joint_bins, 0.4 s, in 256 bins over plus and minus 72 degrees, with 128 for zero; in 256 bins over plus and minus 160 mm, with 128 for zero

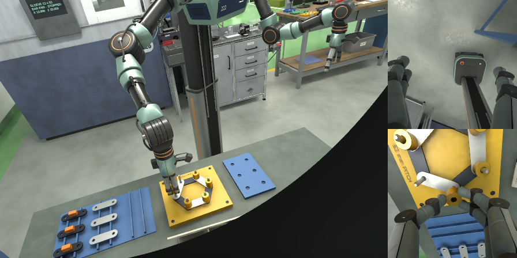R joints -21 62 69 71 -60 18, 283 -648 81, 0 0 -100, 76 -65 0, 16, tips 0 -17 145, 12 16 146, -12 17 146. L joints 18 4 97 5 -115 91, 497 260 210, 0 0 -100, 0 -100 0, 126, tips 0 75 145, 12 -74 147, -12 -74 147. Torso joints 945. Base. Camera 738 -942 680, -59 56 -58, 75 65 -14

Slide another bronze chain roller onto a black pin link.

137 119 118 120 127 121 3 128 128 128 128 128 128 128 128 128 128 128 128 128 128 128 255 128 128 128 128 128 128 128 128 128 128 128 128 128
